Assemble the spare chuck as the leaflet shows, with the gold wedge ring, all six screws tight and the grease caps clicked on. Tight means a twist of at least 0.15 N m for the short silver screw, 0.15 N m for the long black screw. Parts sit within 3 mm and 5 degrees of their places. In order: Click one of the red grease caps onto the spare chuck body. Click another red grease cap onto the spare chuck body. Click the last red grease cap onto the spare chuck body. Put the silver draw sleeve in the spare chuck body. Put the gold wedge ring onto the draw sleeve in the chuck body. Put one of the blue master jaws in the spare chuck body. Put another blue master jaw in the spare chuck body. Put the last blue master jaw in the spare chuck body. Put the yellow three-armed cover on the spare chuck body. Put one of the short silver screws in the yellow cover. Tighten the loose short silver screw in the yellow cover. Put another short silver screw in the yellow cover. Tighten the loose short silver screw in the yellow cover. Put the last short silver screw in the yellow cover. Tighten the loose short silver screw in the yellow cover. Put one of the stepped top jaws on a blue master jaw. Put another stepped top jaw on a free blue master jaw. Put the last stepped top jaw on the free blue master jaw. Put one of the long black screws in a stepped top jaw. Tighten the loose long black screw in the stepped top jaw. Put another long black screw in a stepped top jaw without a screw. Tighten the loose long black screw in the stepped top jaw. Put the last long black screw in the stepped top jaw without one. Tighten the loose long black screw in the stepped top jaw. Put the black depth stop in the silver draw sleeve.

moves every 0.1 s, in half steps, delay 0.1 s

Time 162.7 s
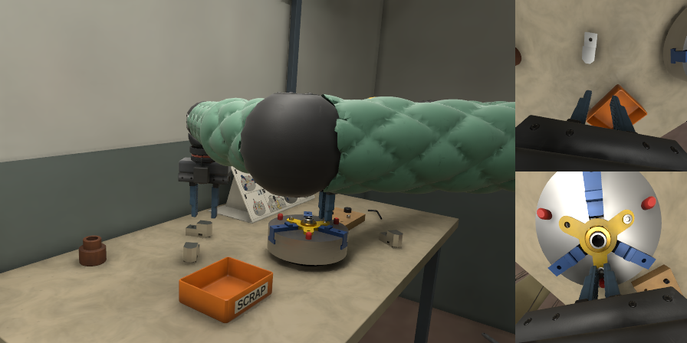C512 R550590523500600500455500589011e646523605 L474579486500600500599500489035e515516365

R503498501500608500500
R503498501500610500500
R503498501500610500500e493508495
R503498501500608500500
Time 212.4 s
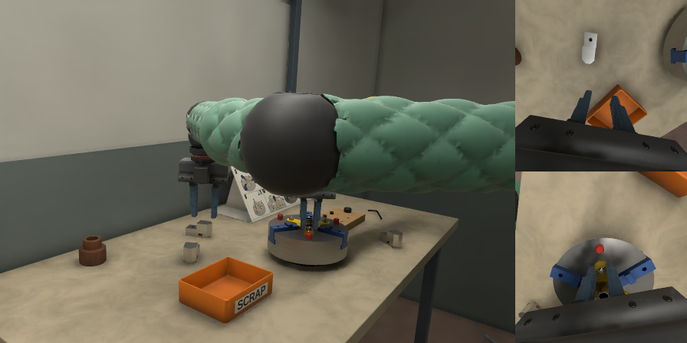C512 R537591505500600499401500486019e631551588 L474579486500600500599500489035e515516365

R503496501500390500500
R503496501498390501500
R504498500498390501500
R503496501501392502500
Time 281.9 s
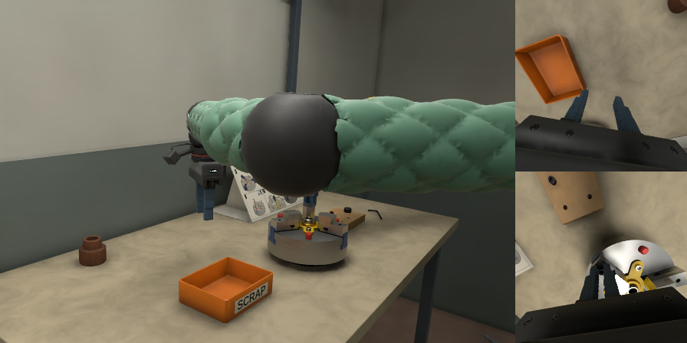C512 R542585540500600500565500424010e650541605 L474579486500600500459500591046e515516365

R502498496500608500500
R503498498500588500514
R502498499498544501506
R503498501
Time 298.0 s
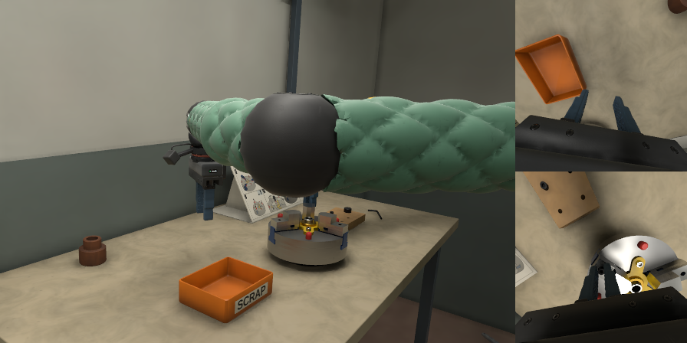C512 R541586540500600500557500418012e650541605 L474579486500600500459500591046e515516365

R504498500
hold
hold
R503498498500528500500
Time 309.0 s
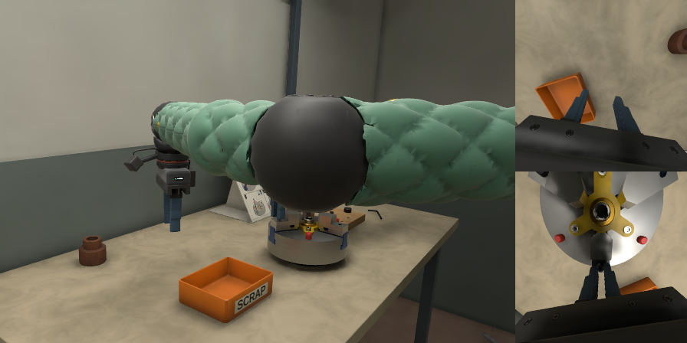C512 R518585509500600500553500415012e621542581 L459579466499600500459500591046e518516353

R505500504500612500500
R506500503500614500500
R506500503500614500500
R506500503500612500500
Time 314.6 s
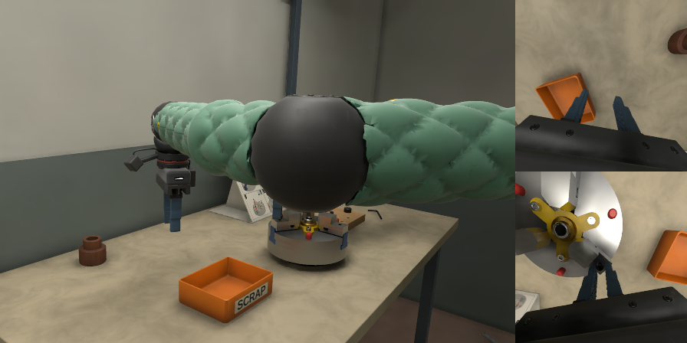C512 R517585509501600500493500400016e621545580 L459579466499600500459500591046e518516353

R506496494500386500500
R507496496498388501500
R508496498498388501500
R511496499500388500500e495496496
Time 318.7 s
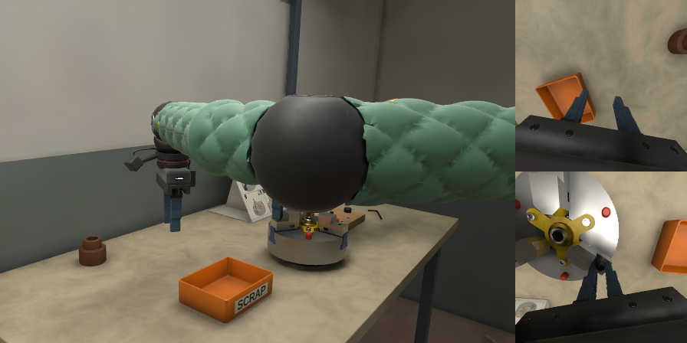C512 R517585510501600500480500402016e621545581 L459579466499600500459500591046e518516353

R504496495500390500500
R506498494500388500500
R507496496498386501500
R510496497498386501500
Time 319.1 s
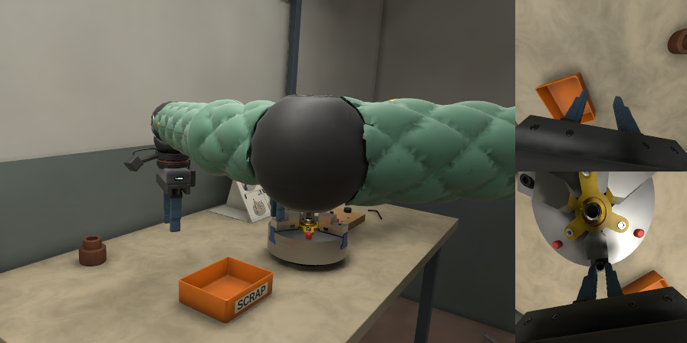C512 R517585508501600500558500418016e620541581 L459579466499600500459500591046e518516353

R511496499500388500500
R509496500500390500500
R505496501500392500500
R506498503500394500484
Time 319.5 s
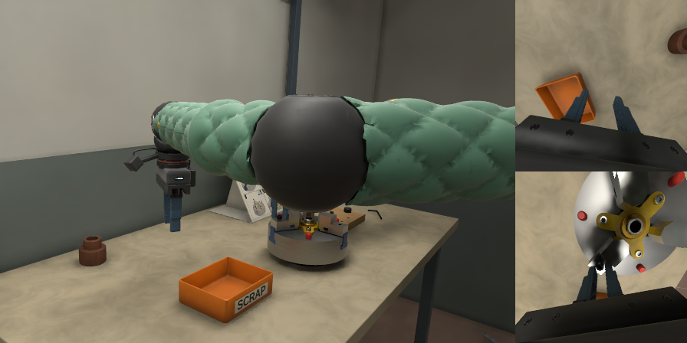C512 R519585508500600501599500489016e621536583 L459579466499600500459500591046e518516353

R506496503500428500500
hold
hold
R503496501500502500500
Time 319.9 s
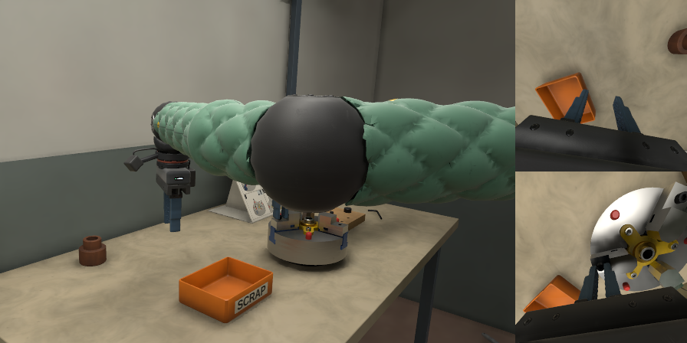C512 R519585508500600501591500541012e621534584 L459579466499600500459500591046e518516353

R501496502500536500500e493522488
R501496502500580500500
R501496502500604500500
R501496502500610500500
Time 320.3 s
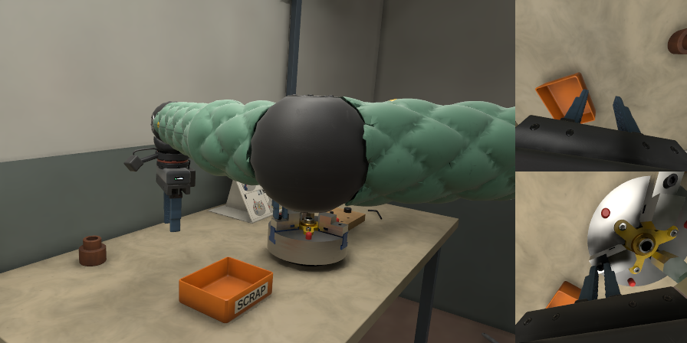C512 R519585508500600500599500514012e621536583 L459579466499600500459500591046e518516353

R501496502500612500500
R501496502500610500500
R501496502500608500500
R502496503500608500500
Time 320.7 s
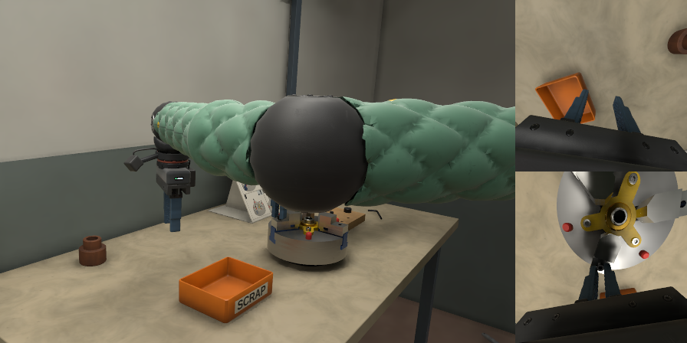C512 R518585509500600500578500437012e621540582 L459579466499600500459500591046e518516353

R502496503500608500500
R504496502500608500500
R504496502500608500500e493532483
R505496501500608500500
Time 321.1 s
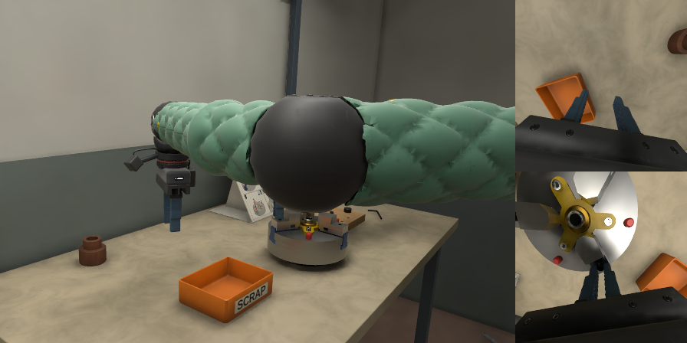C512 R518585510500600500507500400012e622543582 L459579466499600500459500591046e518516353

R505496501500610500500
R505496501500608500500
R505496501500608500500
R504496500500586500514
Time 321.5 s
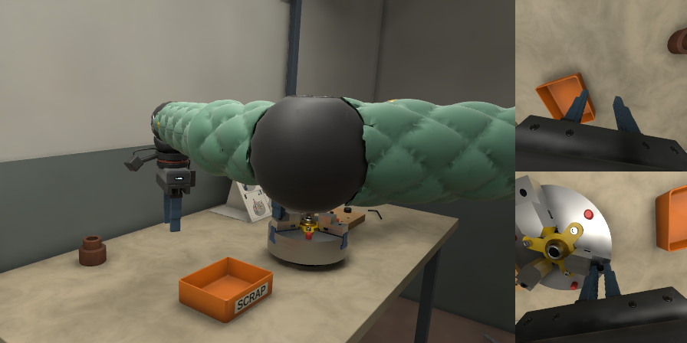C512 R518585510500600500432500427012e622549581 L459579466499600500459500591046e518516353

R503496498500546500504
hold
hold
R504500500499478498500
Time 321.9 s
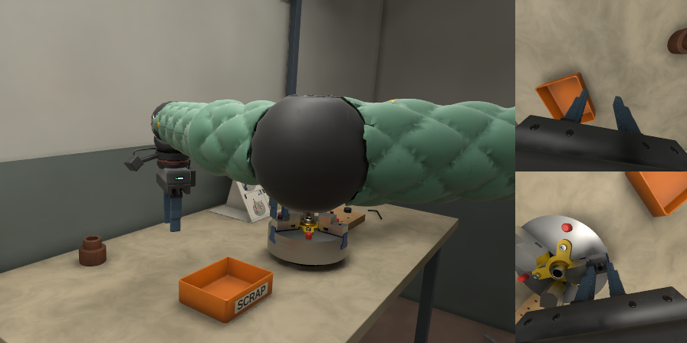C512 R518585510500600500409500460021e622551580 L459579466499600500459500591046e518516353

R501498502500436500500
R498496501500404500500e489484493
R498496501500392500500
R499496498500390500500
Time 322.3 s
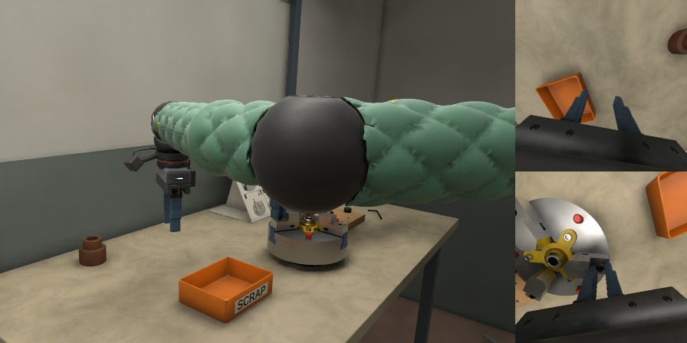C512 R518585510500600500432500426016e622549580 L459579466499600500459500591046e518516353

R500496496500392500500
R501496493500392500500
R503496494498390501500
R506496494498386501500
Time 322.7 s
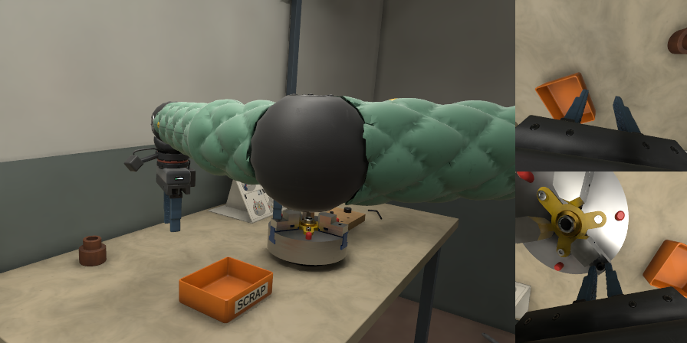C512 R517585509501600500507500400016e621543581 L459579466499600500459500591046e518516353

R507496496500386500500
R507496496500386500500
R508498498500386500500e492494493
R509496500500392500500
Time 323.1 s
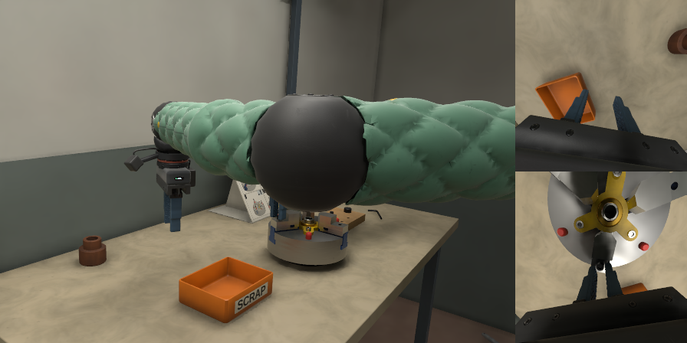C512 R518586508501600501580500440016e621538582 L459579466499600500459500591046e518516353

R510496501500390500500
R506496503500392500500
R506496503500406500484
R505496501497446499500
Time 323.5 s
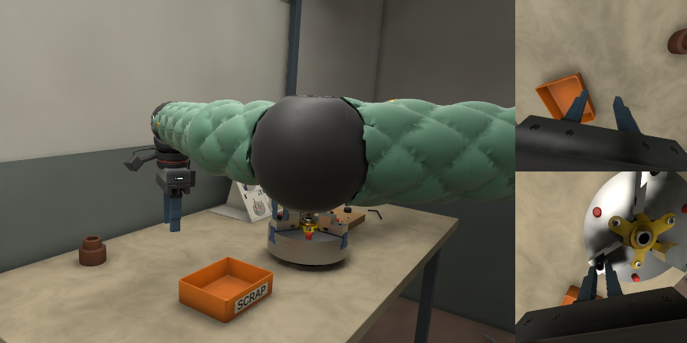C512 R519585508500600501598500518016e621535583 L459579466499600500459500591046e518516353

R504496502499482498500
R503496501500498500500
R503496501501514502500
R501496502500554500500
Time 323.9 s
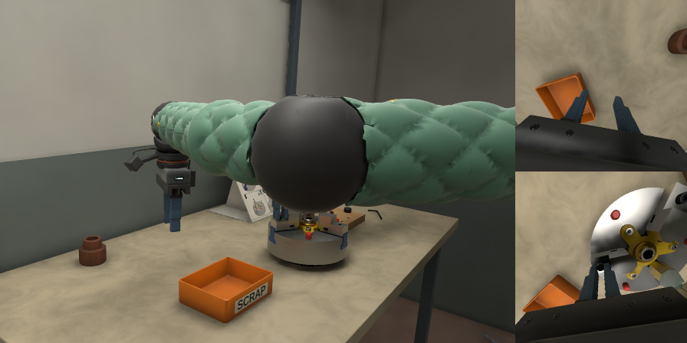C512 R519585508500600500591500541012e621534584 L459579466499600500459500591046e518516353

R501496502500592500500
R501496502500608500500
R501496502500610500500e491528484
R501496502500610500500
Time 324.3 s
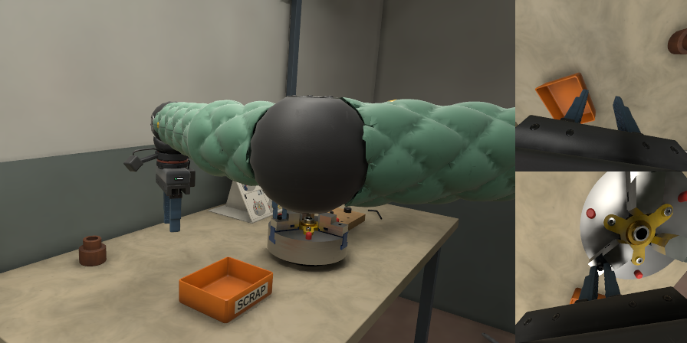C512 R519585508500600500599500486012e621536583 L459579466499600500459500591046e518516353

R502496503502608499500
R502496503502606499500
R502496503500606500500
R504496502500610500500
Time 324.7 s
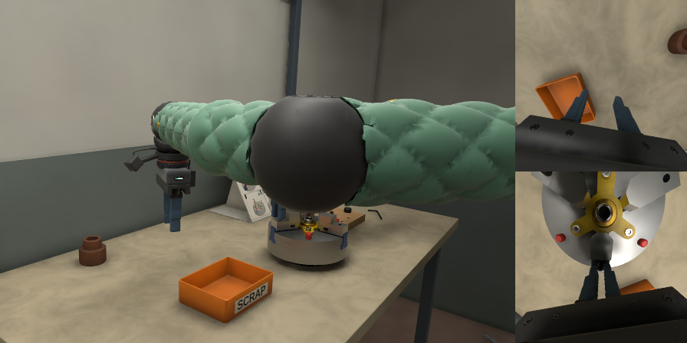C512 R518585509501600500557500418012e621541582 L459579466499600500459500591046e518516353

R504496502500608500500e493530483
R504496502500610500500
R505496501500608500500
R505496501500608500500
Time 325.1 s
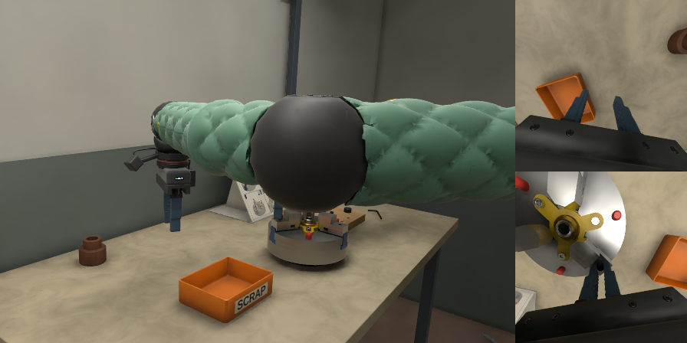C512 R518585510500600500479500402012e622546581 L459579466499600500459500591046e518516353

R505496501500608500500
R504496500500604500514
R504496500500570500504
R503496498500530500500
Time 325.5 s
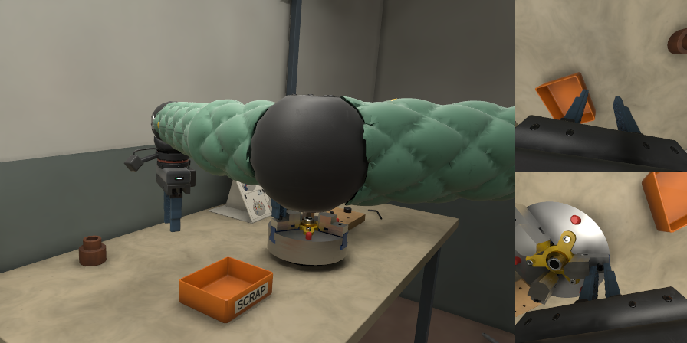C512 R518586511500600500415500447012e623550580 L459579466499600500459500591046e518516353

hold
R504498500499498498500
R501498502500464500500
R500498500500420500500e489488493
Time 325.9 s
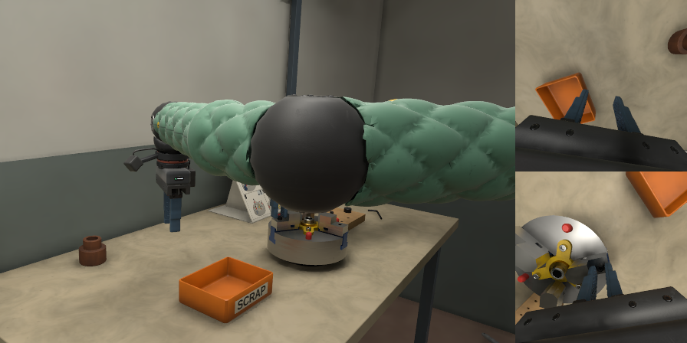C512 R518585510500600500409500459016e622551580 L459579466499600500459500591046e518516353

R499496498500396500500
R499496498500390500500
R498494497500390500500
R500496496498392501500
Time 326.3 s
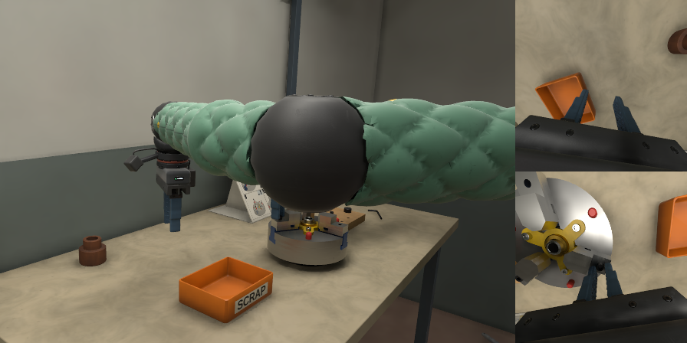C512 R518586510500600500456500410016e622547581 L459579466499600500459500591046e518516353

R501496495498392501500
R504496495500390500500
R506496494500388500500
R506496494500388500500e491492492
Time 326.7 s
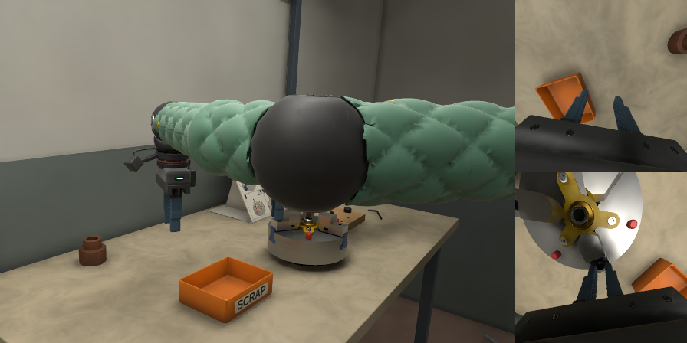C512 R517586509501600500537500407016e621541581 L459579466499600500459500591046e518516353

R509498495500386500500e491496492
R508496498498390501500
R510496501498392501500
R508496502500390500500
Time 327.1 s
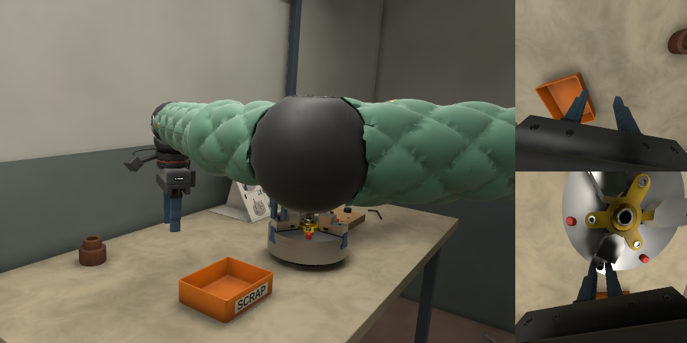C512 R518586508500600500594500465016e621538582 L459579466499600500459500591046e518516353

R506496503500392500484
R505496501500420500500
R505496501500464500500
hold
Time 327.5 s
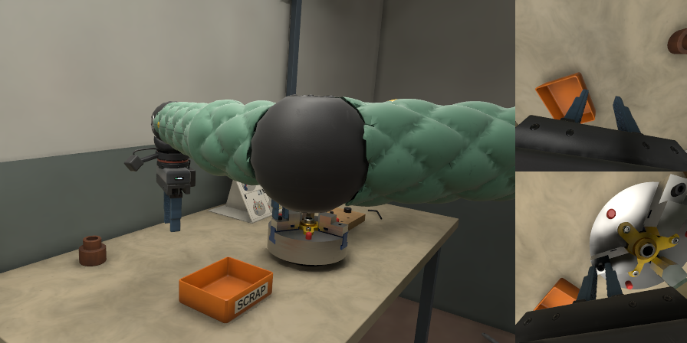C512 R519585508500600500593500537012e621534584 L459579466499600500459500591046e518516353

hold
hold
R503498501500546500500
R501498502500590500500
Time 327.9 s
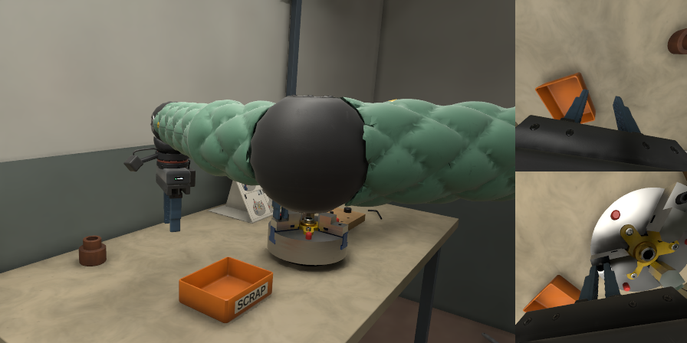C512 R519585508500600500593500537011e621534584 L459579466499600500459500591046e518516353

R501498502500608500500
R501498502500610500500
R501498502500610500500e490530483
R501498502500610500500
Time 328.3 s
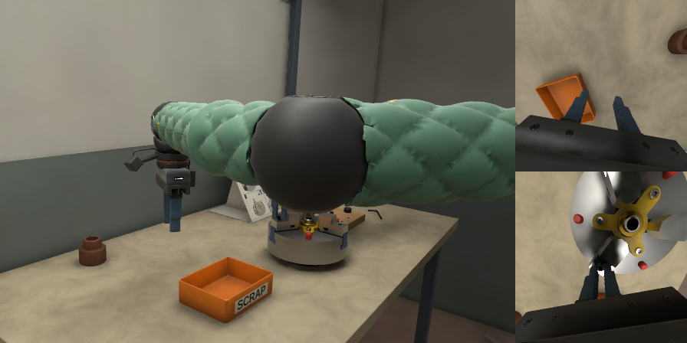C512 R518585509500600500591500459011e621537583 L459579466499600500459500591046e518516353

R501498502500608500500
R501498502500608500500
R502498503500608500500
R504498502500608500500
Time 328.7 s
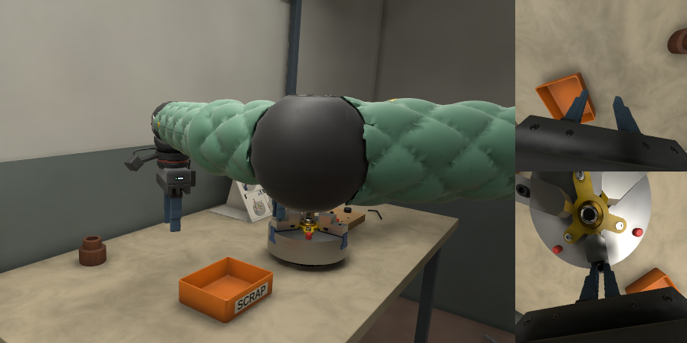C512 R518585509501600500533500406010e621541582 L459579466499600500459500591046e518516353

R504498502500608500500
R504498502500608500500
R504498502500606500500e496534484
R504498502500608500500
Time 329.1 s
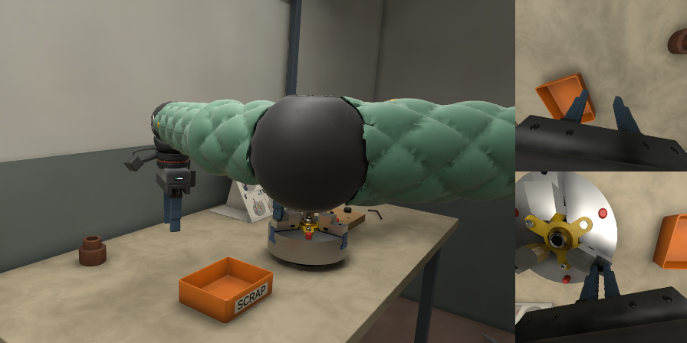C512 R518586510500600500454500411010e622546581 L459579466499600500459500591046e518516353

R505498501500608500514
R504498500500580500505
R503498501500538500500
hold
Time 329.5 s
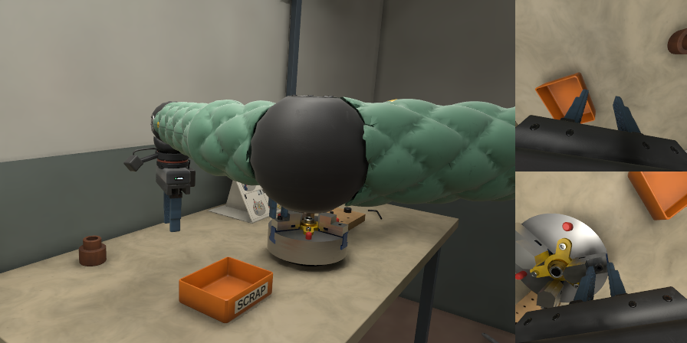C512 R518586510500600500409500459016e622551580 L459579466499600500459500591046e518516353

hold
R502496499500470500500
R500496500500428500500
R497496499500402500500
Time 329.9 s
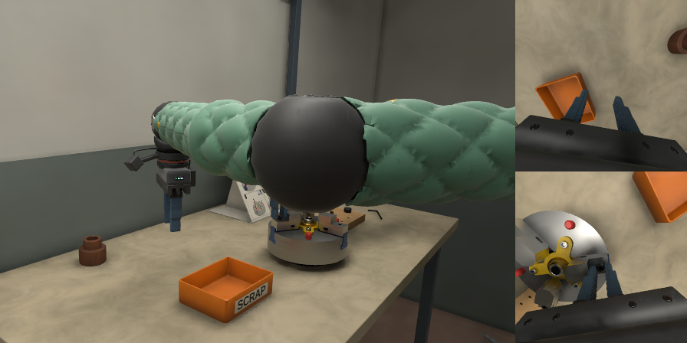C512 R518586510501600500416500445015e622551580 L459579466499600500459500591046e518516353

R497496499500392500500
R500496496498390501500
R501496495498392501500
R501496495500392500500
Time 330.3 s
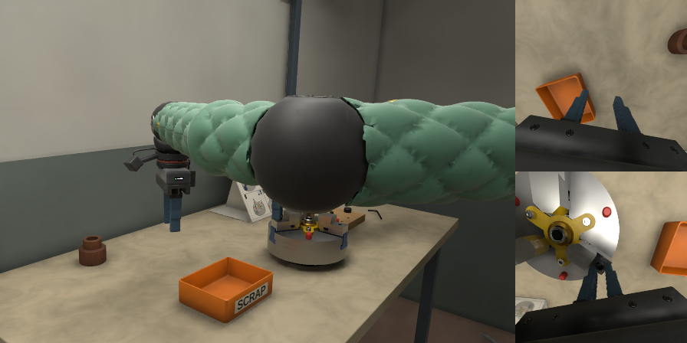C512 R517586510501600500481500402015e621545581 L459579466499600500459500591046e518516353

R503496494500388500500e487488489
R504496495498388501500
R507496496498388501500
R510496497500390500500
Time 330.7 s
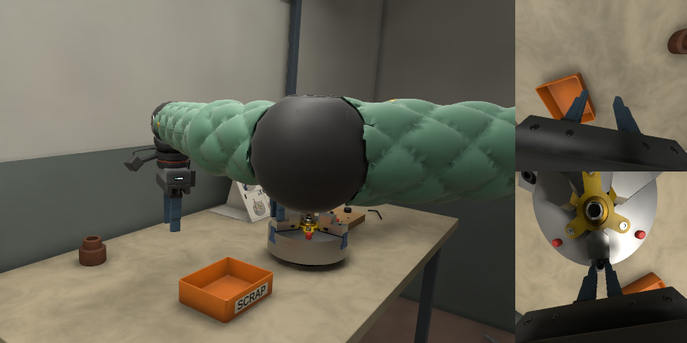C512 R517586509501600500561500421015e621541581 L459579466499600500459500591046e518516353

R510496497500388500500
R507496501500390500500
R508498502500392500500
R508496502498394501500
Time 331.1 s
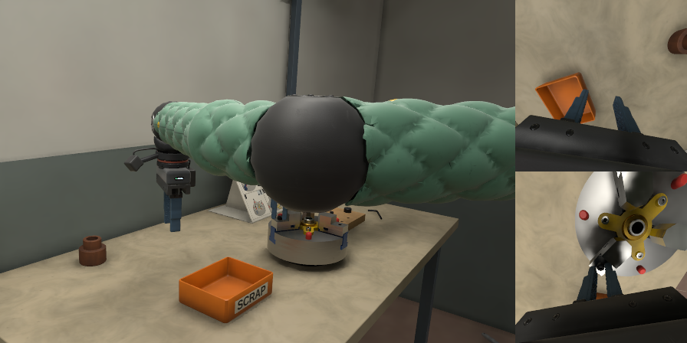C512 R519586508500600501600500491015e621536583 L459579466499600500459500591046e518516353

R505496501498412501485
R504496502500456500500
hold
hold
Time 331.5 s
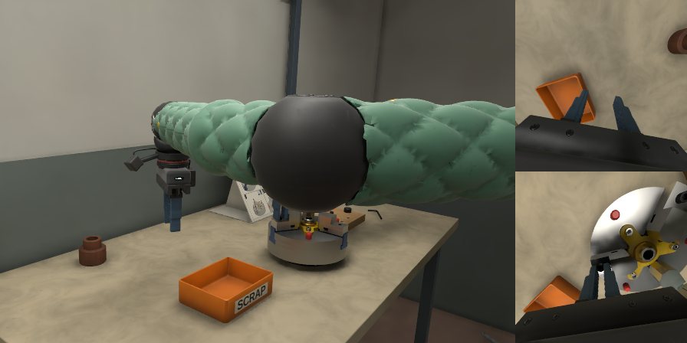C512 R519586508500600500591500541011e621534584 L459579466499600500459500591046e518516353

R503496501500520500500
R503496501500564500500
R501496502500596500500e492526486
R501496502500606500500
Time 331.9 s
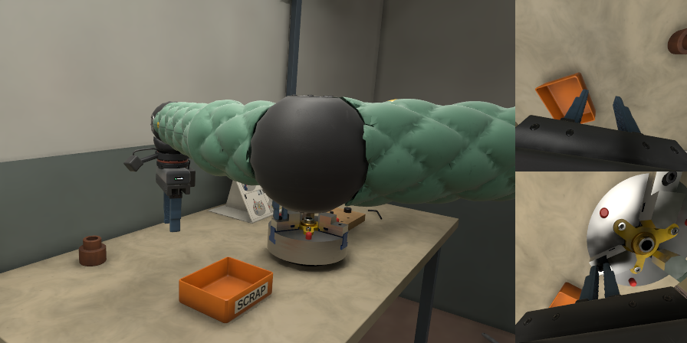C512 R519586508500600500599500511010e621534584 L459579466499600500459500591046e518516353

R500496500500608500500
R501496502500608500500
R501496502500610500500
R501496502500608500500
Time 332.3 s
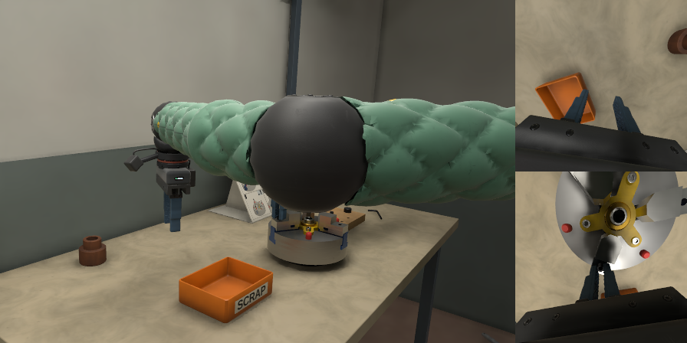C512 R518586509500600500577500436010e621538583 L459579466499600500459500591046e518516353

R502496503500610500500
R502496503500608500500e493532483
R504496502500608500500
R504496502500610500500
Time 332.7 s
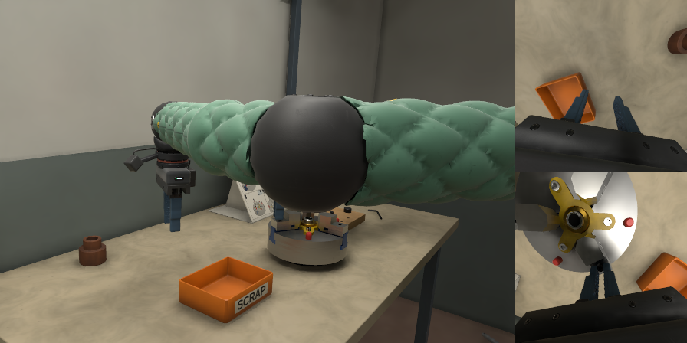C512 R518586510500600500506500400010e622543582 L459579466499600500459500591046e518516353

R504496502500610500500
R505496501500608500500
R505496501500608500500
R505496501500600500514
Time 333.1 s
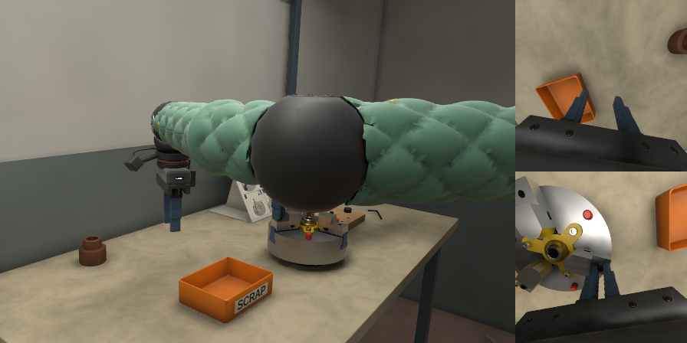C512 R518586510500600500431500428010e622548581 L459579466499600500459500591046e518516353

R503496501500562500506
R502496499500522500500
hold
R504498500500492500500
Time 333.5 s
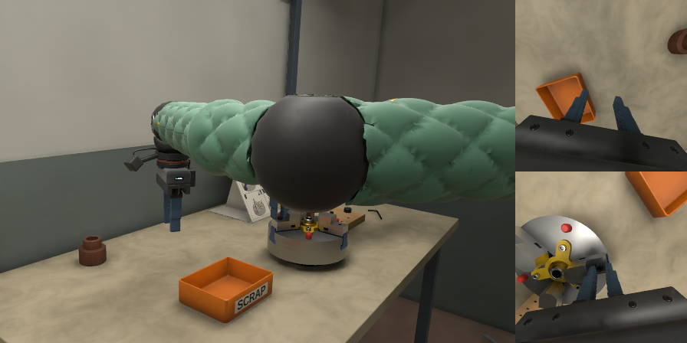C512 R518586510500600500409500459016e622551580 L459579466499600500459500591046e518516353

R501498502500454500500
R498496501500414500500
R498496501500396500500
R499496498500392500500
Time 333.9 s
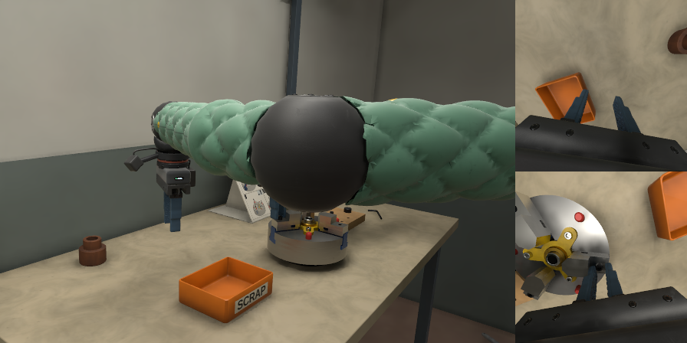C512 R518586510500600500435500424016e622548580 L459579466499600500459500591046e518516353

R500496496498392501500e488488491
R501496495498390501500
R503498494500390500500
R503496494500388500500
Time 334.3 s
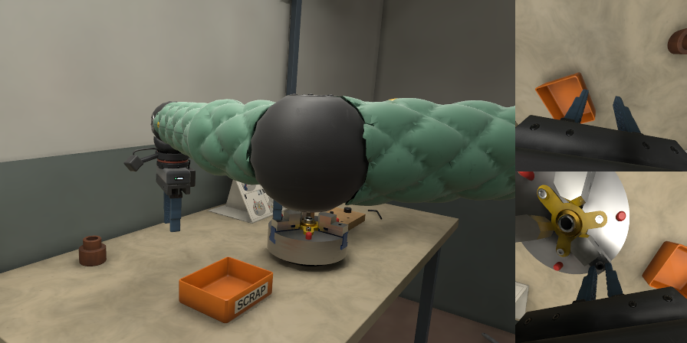C512 R517586509501600500509500400016e621544581 L459579466499600500459500591046e518516353

R506496494500386500500
R507496496498388501500
R510498497498386501500
R509496500500390500500
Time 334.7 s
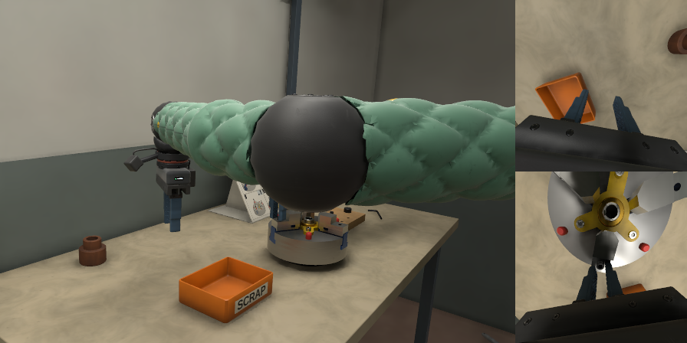C512 R518586508501600500581500441016e621539582 L459579466499600500459500591046e518516353

R507496501500390500500
R507496501500390500500
R508496502500394500484e495498496
R506496503500428500500
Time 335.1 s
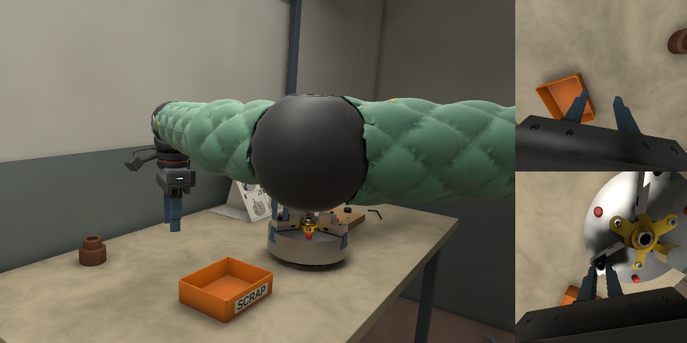C512 R519586508500600501598500519016e621535583 L459579466499600500459500591046e518516353

R504496502500470500500
hold
R503496501500504500500
R501496502500538500500
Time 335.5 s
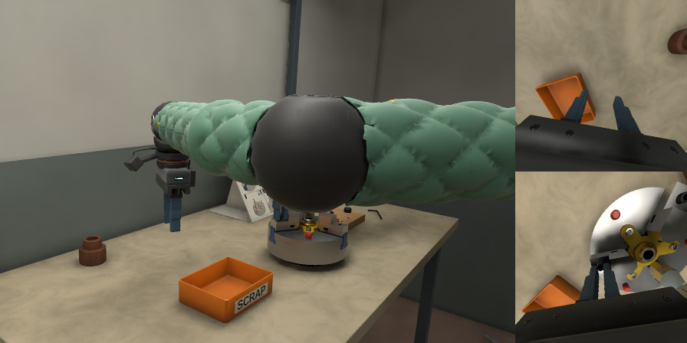C512 R519586508500600501591500541010e621534584 L459579466499600500459500591046e518516353

R501496502500580500500
R501496502500602500500
R501496502500608500500
R501496502500610500500
